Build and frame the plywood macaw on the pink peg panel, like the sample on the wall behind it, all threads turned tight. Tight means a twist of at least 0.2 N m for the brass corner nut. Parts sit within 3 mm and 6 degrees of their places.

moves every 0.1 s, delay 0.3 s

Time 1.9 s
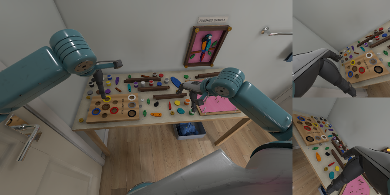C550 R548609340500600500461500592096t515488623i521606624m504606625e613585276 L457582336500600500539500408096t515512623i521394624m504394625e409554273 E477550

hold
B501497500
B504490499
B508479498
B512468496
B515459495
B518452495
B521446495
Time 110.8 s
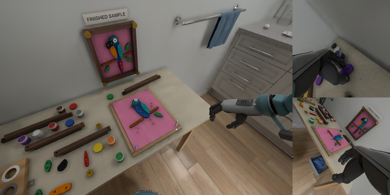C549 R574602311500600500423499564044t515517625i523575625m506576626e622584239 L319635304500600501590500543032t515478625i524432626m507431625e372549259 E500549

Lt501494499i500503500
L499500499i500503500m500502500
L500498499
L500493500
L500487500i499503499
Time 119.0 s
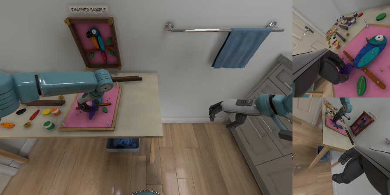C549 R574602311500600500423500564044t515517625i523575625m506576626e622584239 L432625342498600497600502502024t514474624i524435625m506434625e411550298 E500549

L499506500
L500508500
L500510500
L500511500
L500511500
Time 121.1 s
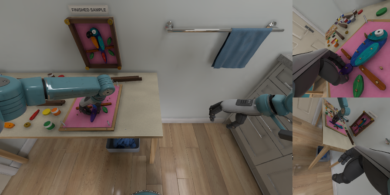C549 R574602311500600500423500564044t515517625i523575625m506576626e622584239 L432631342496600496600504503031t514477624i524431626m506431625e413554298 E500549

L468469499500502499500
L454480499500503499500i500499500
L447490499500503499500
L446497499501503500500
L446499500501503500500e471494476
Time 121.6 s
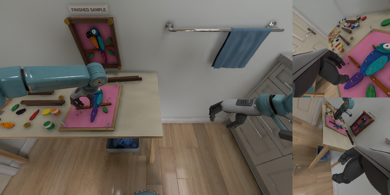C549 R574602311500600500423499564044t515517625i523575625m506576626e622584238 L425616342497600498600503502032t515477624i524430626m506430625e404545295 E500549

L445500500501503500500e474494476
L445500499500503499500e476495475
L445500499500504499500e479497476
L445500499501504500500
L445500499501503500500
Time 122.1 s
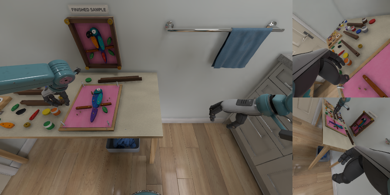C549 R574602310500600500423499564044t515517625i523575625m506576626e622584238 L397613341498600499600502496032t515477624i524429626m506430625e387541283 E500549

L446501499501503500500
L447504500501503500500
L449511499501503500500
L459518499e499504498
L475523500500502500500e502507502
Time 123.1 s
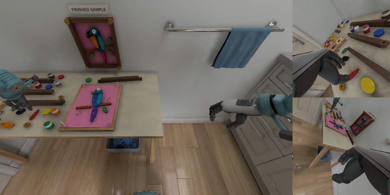C549 R574602310500600500423500564044t515517625i523575625m506576626e622584238 L350622341500600499599500486032t515477624i524429626m506430625e377544270 E500549

L501509500501499500500t500499500i500502500
L501518499t500496499i500503499m500502499
L500523499t500498500i500503500m500502500
L499522500t500498500m500501500
L500518500t500498500i500501500m500501500
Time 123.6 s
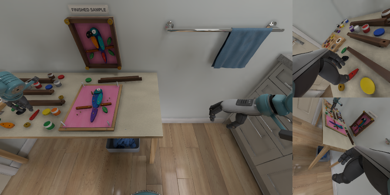C549 R574602311500600500423500564044t515517625i523575625m506576626e622584239 L350624341500600500599500487032t515476624i524430626m506430625e378545270 E500549

L500514500t501500500
L500509500t500497500i500502500m500502500
L501506500t500500501i500500501m500501500
Lt500498500i500501500
Lt500501500i500499500
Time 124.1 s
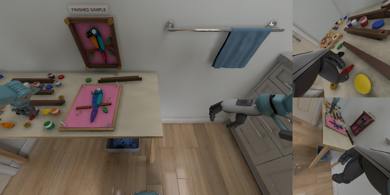C549 R574602311500600500423500564044t515517625i523575625m506576626e622584239 L350634340500600500599500487026t515473624i524433625m506432625e380550273 E500549

Lt500502500
hold
Lt500499500i500503500m500502500
Lt500496500i500505500m500504500
Li500506500
Lt500496500i500506499m500504500
Lt500496500i500504500m500504500
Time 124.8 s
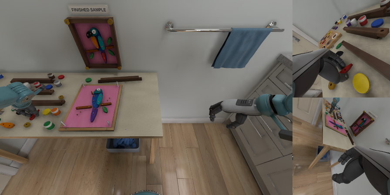C549 R574602311500600500423499564044t515517625i523575625m506576626e622584239 L350635341500600501599500487023t515472624i524434626m506434625e380551273 E500549

Lt500496500m500504500
Lt500498500i500501500m500501500
Lt501496499i500502499
Lt501494498i499503499m500502499
L498501499
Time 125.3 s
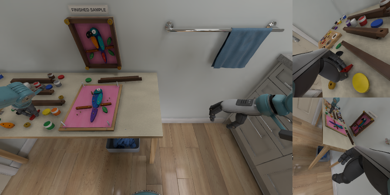C549 R574602311500600500423499564044t515517625i523575625m506576626e622584239 L351635341500600501599500487013t515469625i524441626m506440625e380551273 E500549

L498498499
L499493499t500496499
L500487500
L501481500
L500477500
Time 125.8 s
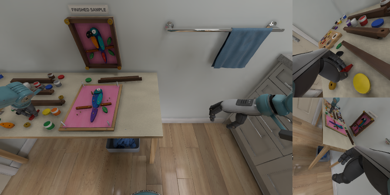C549 R574602310500600500423500564044t515517625i523575625m506576626e622584238 L350634340500600501599500487012t515467624i523441625m506440625e380551273 E500549

L500484500
hold
hold
hold
L501487500500501500500e497491497
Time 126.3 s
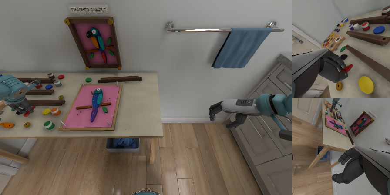C549 R574602311500600500423499564044t515517625i523575625m506576626e622584239 L350626340500600501599501487012t515467624i523441625m506440625e378547270 E500549

L505475500500505500500
L515471500500515500500
L524474500500526500500
L530483500500531500500
L532493500500533500500
L532499500501534500500
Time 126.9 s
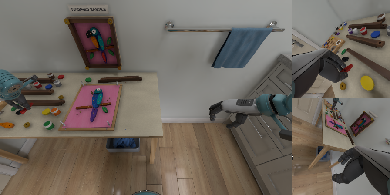C549 R574602310500600500423500564044t515517625i523575625m506576626e622584238 L353618340500600501597501477012t515467624i523441625m506440625e375542266 E500549

L532500500501534500500
L532500500500533499500
L532500500500533499500
L531500500501533499500e497497491
L531501500501533499500
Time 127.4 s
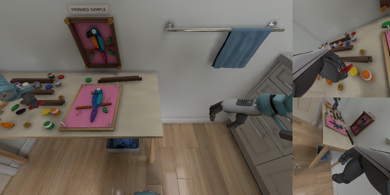C549 R574602310500600500423500564044t515517625i523575625m506576626e622584239 L370613340499600502567502426012t515467624i523441625m506440625e370541254 E500549

L532500500501533499500
L532501500500534500500
L531500500500534500500
L531500500500534500500
L531500500500534499500
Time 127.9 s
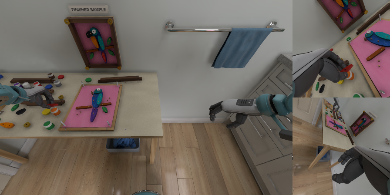C549 R574602310500600500423500564044t515517625i523575625m506576626e622584239 L387613340501600503513502401012t515467624i523441625m506440625e368540250 E500549

L532500500500534499500
L533500501501534499500
L533500500501534499500
L532500500500534499500e511503524
L532500500500534499500
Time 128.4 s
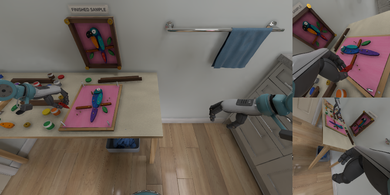C549 R574602310500600500423500564044t515517625i523575625m506576626e622584239 L403613341503600501454503411012t515467624i523441625m506440625e370540255 E500549

L532500501500534500500
L532504500500533500500
L530511500500532500500
L527519500500529499500
L518523500500519499500e520512522
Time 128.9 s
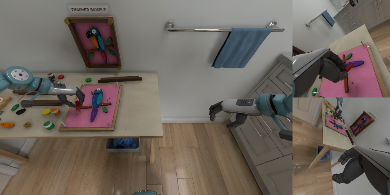C549 R574602310500600500423500564044t515517625i523575625m506576626e622584239 L420613341504600499411504454012t515467624i523441625m506440625e376543268 E500549

L508523500500508500500
L502515500501502501500
L500508500
L500503500500500500500
Lt499497499i500502499
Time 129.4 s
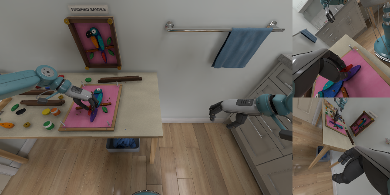C549 R574602310500600500423500564044t515517625i523575625m506576626e622584238 L432622340505600497400504494012t515467624i523441625m506440625e387550281 E500549

hold
hold
L501500500501499501500
L503501500
L502504500
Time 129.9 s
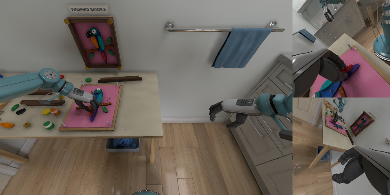C549 R574602310500600500423500564044t515517625i523575625m506576626e622584239 L432625340504600497400504494012t514468624i524442625m506440625e387551281 E500549

L501506500
L500508500
L500510500
hold
L500503500
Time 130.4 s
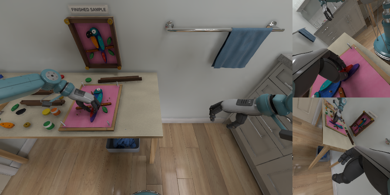C549 R574602310500600500423500564044t515517625i523575625m506576626e622584239 L433626340504600498400503494012t514468624i524442625m506440625e387551281 E500549

hold
hold
Lt501497500i500501500
L500500500t500499500m500501500
Lt500501500i500499500m500499500
Lt500501500m500498500
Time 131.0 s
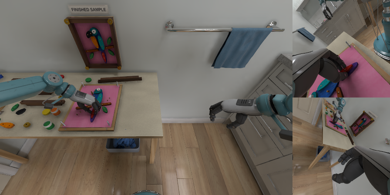C549 R574602310500600500423500564044t515517625i523575625m506576626e622584239 L433629341504600498400503493013t514468624i524441625m506440625e388553282 E500549

Lt500502500i500498500m500498500
Lt500502500i500498500m500498500
Li500497500m500498500
Li500497500
L500499500t501500500i500497500
L500495500t501500500m500499500
L500490500
L500482500
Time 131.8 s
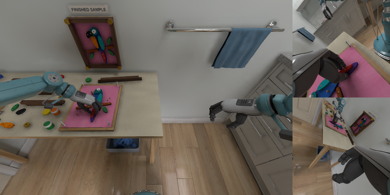C549 R574602310500600500423500564044t515517625i523575625m506576626e622584239 L433629340504600498400503493019t514471624i524438625m506436625e388553282 E500549

L500475500
L500470500e494483496
L500470500
L500480500
L500493500
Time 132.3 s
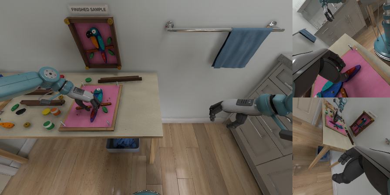C549 R574602310500600500423500564044t515517625i523575625m506576626e622584238 L433622340504600499400503493020t515471624i524436625m506435625e386549280 E500549

hold
hold
B500502500
L500500500 B502507502
B504515504
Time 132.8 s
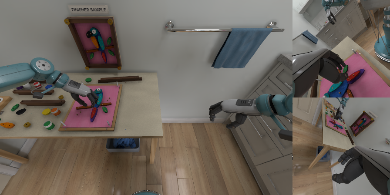C549 R574602311500600500423500564044t515517625i523575625m506576626e622584238 L433613340504600498400503493020t515471624i524436625m506435625e385545279 E500549

B506523507
B508531509
B510537511
B512543513
B513549514
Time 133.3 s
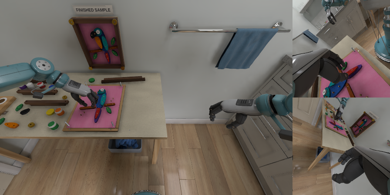C549 R574602311500600500423499564044t515517625i523575625m506576626e621584239 L433613341503600498400503494020t515471624i524436625m506435625e384545280 E500549

B514555516
B516559517
B517562518
B517565519
B517567520
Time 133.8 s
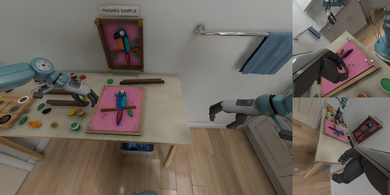C549 R574602311500600500423499564044t515517625i523575625m506576626e622584239 L433613341503600498400503493020t515471624i524436625m506435625e384545280 E500549

B517568520
B517568520
B517567519
B517565519
B517562518
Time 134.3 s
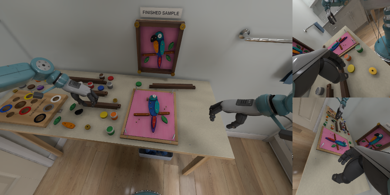C549 R574602311500600500423500564044t515517625i523575625m506576626e622584239 L433613341504600498400504493020t515471624i524436625m506435625e385545280 E500549

B516558517
B514554516
B512549515
B511544513
B510537511
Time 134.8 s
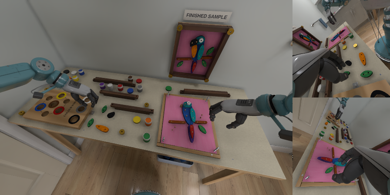C549 R574602310500600500423500564044t515517625i523575625m506576626e622584238 L433613340504600498400504494020t515471624i524436625m506435625e385545279 E500549

B509530509
B507523506
B504516504
B502508502
hold
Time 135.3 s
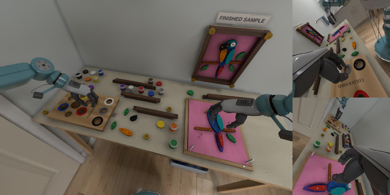C549 R574602310500600500423500564044t515517625i523575625m506576626e622584238 L433614341504600498400504494020t515471624i524436625m506435625e385545279 E500549

hold
hold
hold
hold
hold
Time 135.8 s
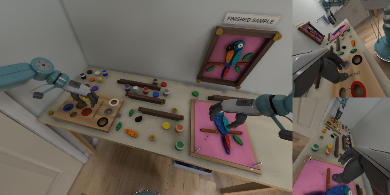C549 R574602311500600500423500564044t515517625i523575625m506576626e622584239 L433613341504600498400503494020t515471624i524436625m506435625e385545280 E500549

hold
Re511485498
Re520471496
Re522464497
Re519464498
Re516463500
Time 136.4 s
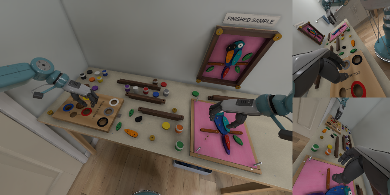C549 R574602311500600500423499564044t515517625i523575625m506576626e623581238 L433613341504600498400503494020t515471624i524436625m506435625e385545280 E500549

Re514464500
Rt500502500i500499500m500498500e511466502
R491502500500504500500 L499498493500496501500
R477503501500510500500t500505499i500498500m500497499 L498494483500489501500
R462505500500516500500t500504500i500497500m500497500 L497489470501482501500
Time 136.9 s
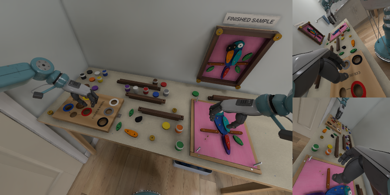C549 R574602311500600500423500564044t515517625i523575625m506576626e633562238 L433613341504600498400503494020t515471624i524436625m506435625e385545280 E500549

R453506501500521500500t500504499i500498499m500497499 L496486461501477502500
R448506502500523500500t500499500i500499500m500499500 L497484457500475501500
R446506502500524500500t500501500i500499500m500499500 L498484456499474501500
R446506502501524500500t500503500i500498500m500498500e445545541 L498485460499476500500
R446506502501524500500t500499500i501500500m500499500e438537539 L498488466500480500500
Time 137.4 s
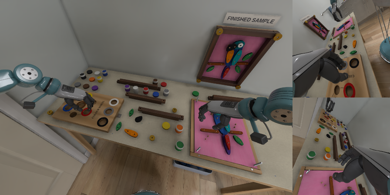C549 R560604311500600500438500578036t516522624i523572625m506572625e628572245 L431609329501600500404501470020t515471624i524436625m506435625e375541265 E500549

R447506502500524500500t500499500 L499492478500487500500
R447506502500524500500m500501500 L500497491
R455505502501520500500
R468504501501514500500 L500501500499500500500
R474502500500510501500e476493520
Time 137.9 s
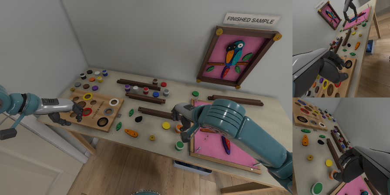C549 R532608312500600500477500597034t515522624i524572625m506571625e598595266 L430602311500600501422501437020t515471624i524436625m506435625e367540242 E500549

R476502500500509501500e495466543
R477503501500510500500e498451553
R471506501499515500500e481442554
R460508501499519500500e457443547
R455513502500521500500e444459529
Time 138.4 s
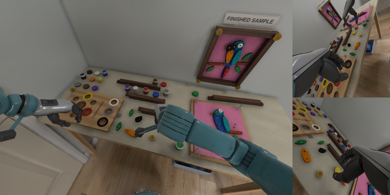C549 R513610312499600501503499600035t515522624i524572625m506572625e578593279 L430602311500600500423500436020t515471624i524436625m506435625e367540242 E500549

R455519502500521500500e441482509 L500500500
R466523500500516501500e455499498
R480524500500509501500
R492518500
hold
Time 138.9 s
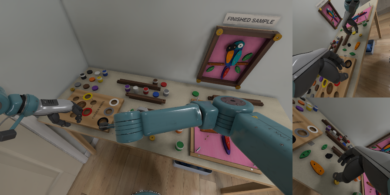C549 R493616313501600500535499594035t515522624i524572625m506572625e556571298 L430603311500600500423500436020t515471624i524436625m506435625e367540242 E500549

hold
R500500500
hold
R501507500
R501515500500501500500
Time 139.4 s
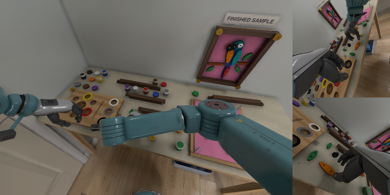C549 R488623313500600500543500590035t515522624i524572625m506572625e550573296 L430602311500600500423500436020t515471624i524436625m506435625e367540242 E500549

R501521501
R500521501
R500518500
R500514500
R500510499e501509494
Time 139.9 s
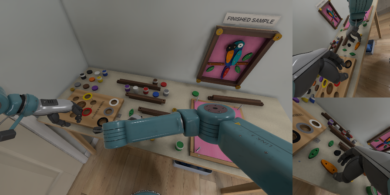C549 R488629313500600500543500590035t515522624i524572625m506572625e550576294 L430602311500600500423500436020t515471624i524436625m506435625e367540242 E500549

R500507500e502510494
R500504500e501506496
Ri499500500e501502498
Ri499499500
hold
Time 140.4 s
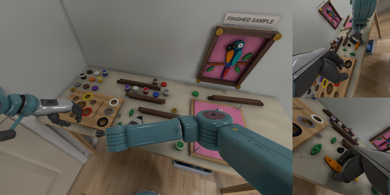C549 R488635313500600500543500590035t515522624i524572625m506572625e550580292 L430602311500600500423500436020t515471624i524436625m506435625e367540242 E500549

Rm500499500
Rt500504500i500496500m500495500
hold
Ri500495500m500495500
R501502500500500500500t500505500i500495500m500495500
Ri500495500
Rt500505500
